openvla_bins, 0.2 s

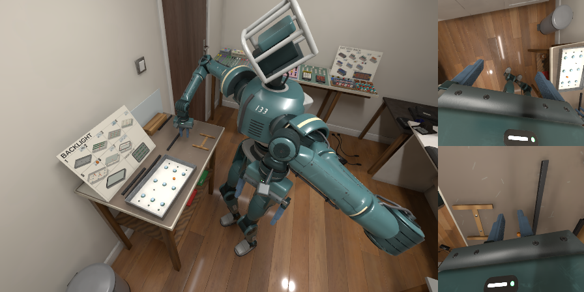R -212 -68 1224, -6 72 69, -99 -13 5, 28. L 102 167 555, -21 82 53, -75 -49 45, 110. Base. Camera 884, 5 -72 -69

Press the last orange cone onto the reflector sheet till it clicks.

132 100 159 128 129 127 64 128 128 128 128 128 128 255 128 128 128
